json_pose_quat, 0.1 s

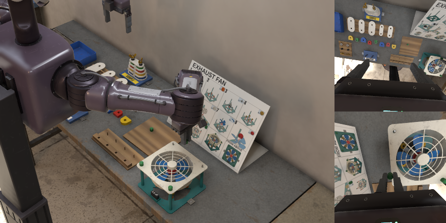R 440 -308 164, 0 1 -100, -100 8 0, 15. L 510 114 467, 0 0 -100, 0 -100 0, 110. Base. Camera -576 -1173 1452, 55 52 -65, 68 -73 -1
{"right": {"position": [0.440, -0.308, 0.164], "rotation": [0.002, -0.679, 0.734, 0.002], "gripper": 0.015}, "left": {"position": [0.510, 0.114, 0.467], "rotation": [0.000, -1.000, 0.000, 0.000], "gripper": 0.110}, "base": [0.000, 0.000, 0.000]}

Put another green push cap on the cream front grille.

{"right": {"position": [0.424, -0.366, 0.163], "rotation": [0.000, -0.679, 0.734, 0.001], "gripper": 0.000}}
